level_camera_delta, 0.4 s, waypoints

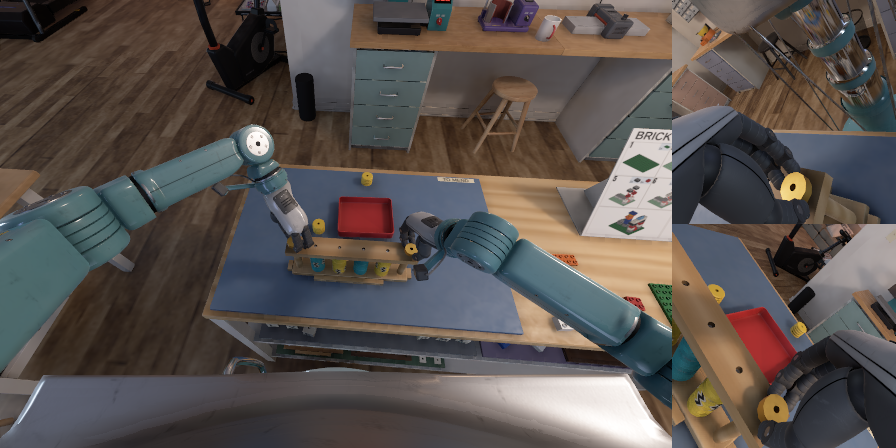R 169 533 294, 1 100 0, -27 0 96, 19, tips 15 30 124, 24 65 125, 6 62 124. L -94 531 314, -1 100 1, -71 -1 71, 19, tips 13 -28 124, 24 -64 125, 5 -61 124. Base. Head 0 56. Camera 692, 0 83 56, 100 0 0

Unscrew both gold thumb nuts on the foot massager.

R499500499500401501485t501516495i498490497m499494498 L500501500500401499485t505481495i498509497m501505499 B500500500 E500500
